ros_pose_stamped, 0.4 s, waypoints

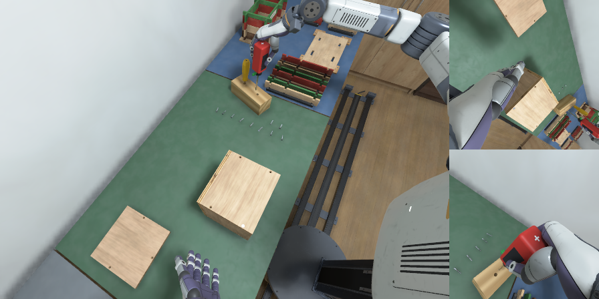R 593 -455 246, 4 15 -99, 100 8 6, 32, tips 31 24 123, 18 74 126, 4 68 124, -12 65 122, -28 67 110. L 432 169 289, 19 -97 -15, -36 -21 91, 28, tips 55 -104 75, 26 -141 101, 5 -153 102, -18 -145 98, -40 -123 85. Base. Camera 376 175 773, 26 -40 -88, -87 -49 -3
right_pose: {position: {x: 0.5931, y: -0.4548, z: 0.2465}, orientation: {x: -0.676, y: -0.733, z: -0.070, w: 0.035}}
right_gripper: {position: 0.0319}
right_thumb: {thumb_x: 0.0309, thumb_y: 0.0242, thumb_z: 0.1233}
right_index: {index_x: 0.0185, index_y: 0.0744, index_z: 0.1257}
right_middle: {middle_x: 0.0036, middle_y: 0.0678, middle_z: 0.1242}
right_ring: {ring_x: -0.0122, ring_y: 0.0653, ring_z: 0.1219}
right_little: {little_x: -0.0281, little_y: 0.0669, little_z: 0.1095}
left_pose: {position: {x: 0.4317, y: 0.1691, z: 0.2887}, orientation: {x: 0.754, y: -0.082, z: 0.191, w: 0.624}}
left_gripper: {position: 0.0284}
left_thumb: {thumb_x: 0.0552, thumb_y: -0.1035, thumb_z: 0.0748}
left_index: {index_x: 0.0264, index_y: -0.1405, index_z: 0.1007}
left_middle: {middle_x: 0.0048, middle_y: -0.1534, middle_z: 0.1021}
left_ring: {ring_x: -0.0178, ring_y: -0.1445, ring_z: 0.0980}
left_little: {little_x: -0.0396, little_y: -0.1229, little_z: 0.0853}
base: {forward: 0.0000, left: 0.0000, turn_left: 0.000}

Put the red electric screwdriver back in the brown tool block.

right_pose: {position: {x: 0.5882, y: -0.4606, z: 0.2434}, orientation: {x: -0.676, y: -0.733, z: -0.070, w: 0.034}}
right_gripper: {position: 0.0170}
right_thumb: {thumb_x: 0.0263, thumb_y: 0.0613, thumb_z: 0.1082}
right_index: {index_x: 0.0193, index_y: 0.0477, index_z: 0.1178}
right_middle: {middle_x: 0.0048, middle_y: 0.0580, middle_z: 0.1209}
right_little: {little_x: -0.0280, little_y: 0.0668, little_z: 0.1095}
left_pose: {position: {x: 0.4321, y: 0.1696, z: 0.2885}, orientation: {x: 0.753, y: -0.082, z: 0.191, w: 0.624}}
left_gripper: {position: 0.0285}
left_thumb: {thumb_x: 0.0552, thumb_y: -0.1036, thumb_z: 0.0747}
left_index: {index_x: 0.0271, index_y: -0.1432, index_z: 0.0971}
left_middle: {middle_x: 0.0046, middle_y: -0.1533, middle_z: 0.1017}
base: {forward: 0.0000, left: -0.0001, turn_left: 0.000}
